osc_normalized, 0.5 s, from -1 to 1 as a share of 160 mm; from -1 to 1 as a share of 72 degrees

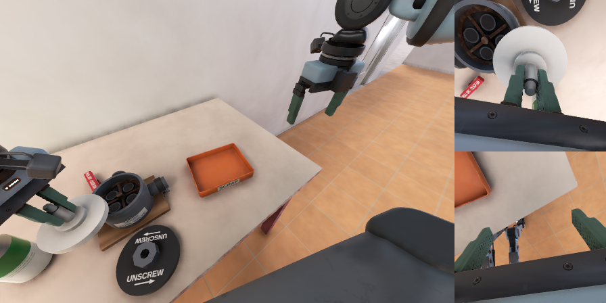R 468 -337 249, 0 0 -100, 0 -100 0, 110. L 418 237 180, 0 -1 -100, -89 45 -1, 17. Base. Camera 213 -25 463, 66 -22 -72, -31 -95 0

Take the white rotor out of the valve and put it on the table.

[0.000, 0.000, 0.000, 0.000, 0.000, 0.000, -1.00, -0.471, 0.261, -0.352, 0.000, 0.000, 0.000, 0.99, 0.000, 0.000, 0.000]
